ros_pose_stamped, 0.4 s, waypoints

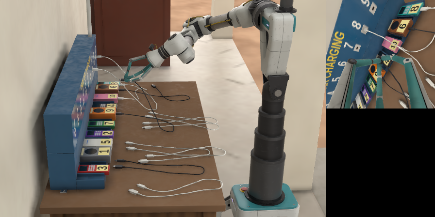R 663 -124 180, 79 -12 -61, -60 9 -79, 6, tips 0 -5 195, 12 2 197, -11 1 197. Base. Camera 671 2198 1052, -7 -91 -40, -100 7 0
pose: {position: {x: 0.6629, y: -0.1240, z: 0.1796}, orientation: {x: -0.585, y: 0.679, z: -0.335, w: 0.290}}
gripper: {position: 0.0064}
thumb: {thumb_x: 0.0000, thumb_y: -0.0051, thumb_z: 0.1950}
index: {index_x: 0.0122, index_y: 0.0019, index_z: 0.1972}
middle: {middle_x: -0.0114, middle_y: 0.0013, middle_z: 0.1973}
base: {forward: 0.0000, left: 0.0000, turn_left: 0.000}

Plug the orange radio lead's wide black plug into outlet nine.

pose: {position: {x: 0.7038, y: -0.2529, z: 0.2087}, orientation: {x: -0.614, y: 0.651, z: -0.323, w: 0.307}}
gripper: {position: 0.0000}
thumb: {thumb_x: 0.0000, thumb_y: -0.0030, thumb_z: 0.1943}
index: {index_x: -0.0057, index_y: -0.0021, index_z: 0.1911}
middle: {middle_x: 0.0066, middle_y: -0.0017, middle_z: 0.1903}
